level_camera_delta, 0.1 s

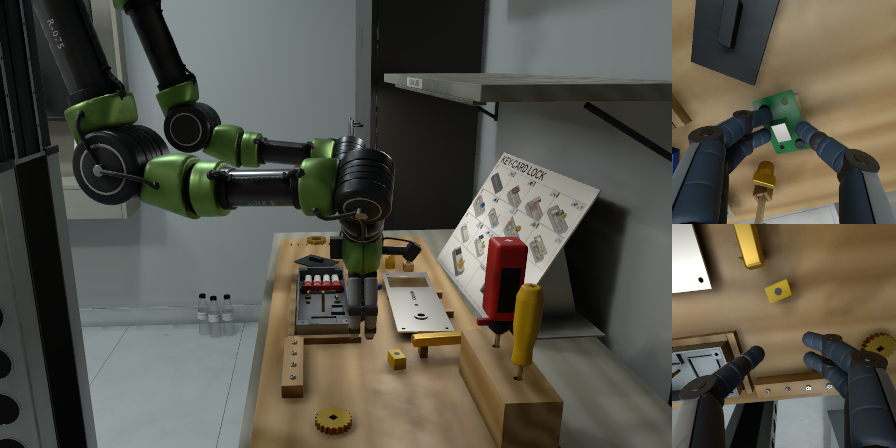R 36 373 788, 0 100 1, 1 1 -100, 39, tips 0 -29 146, 12 27 147, -12 27 147. L 53 418 1279, 0 100 0, 37 0 93, 24, tips 0 21 145, 12 -20 146, -12 -20 146. Base. Camera 465, 0 27 96, 100 0 0

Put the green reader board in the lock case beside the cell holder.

R500500500500500500499t500500500i500499500m500500500 L500504500500500500501t500500500i500499501m500499501 B500500500
